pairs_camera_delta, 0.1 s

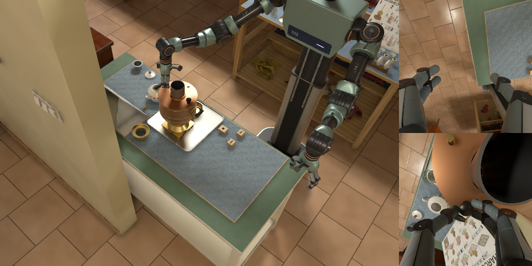R -170 -262 1894, -3 61 79, -13 79 -60, 21, tips 0 -19 145, 12 19 146, -12 18 146. L 422 176 1498, -4 61 79, -57 -66 49, 92, tips 0 55 145, 12 -55 146, -12 -54 147. Base. Camera 1664, 4 -61 -80

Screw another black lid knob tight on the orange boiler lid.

R: position x=-1 y=+0 z=+0 rotation rx=+0.2 ry=-1.9 rz=-1.7 grip=-17 thumb thumb_x=+0 thumb_y=+7 thumb_z=-2 index index_x=+0 index_y=-6 index_z=-2 middle middle_x=+0 middle_y=-5 middle_z=-1 | L: position x=+0 y=+0 z=+0 grip=-1 thumb thumb_x=+0 thumb_y=+0 thumb_z=+0 index index_x=+0 index_y=+0 index_z=+0 middle middle_x=+0 middle_y=-1 middle_z=+0 | base forward=+0 left=+0 turn_left=+0.0
